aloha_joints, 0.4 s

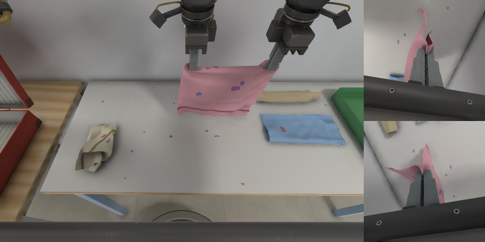R joints 131 29 -121 104 -71 29 71, 525 -246 261, 5 0 -100, -100 0 -5, 2. L joints 125 -8 -112 78 -71 36 86, 527 -31 261, 4 0 -100, 100 0 4, 2. Torso joints 642. Base. Head 0 55. Camera 122 0 567, 57 0 -82, 0 -100 0
[2.176, -0.136, -1.950, 1.366, -1.231, 0.634, 1.501, 0.02, 2.282, 0.505, -2.121, 1.817, -1.240, 0.504, 1.238, 0.02, 0.642, 0.000, 0.000, 0.000, 0.001, 0.961]

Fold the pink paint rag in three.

[2.177, -0.130, -1.950, 1.371, -1.233, 0.634, 1.499, 0.03, 2.285, 0.507, -2.122, 1.816, -1.243, 0.506, 1.233, 0.03, 0.642, 0.000, 0.000, 0.000, 0.002, 0.961]
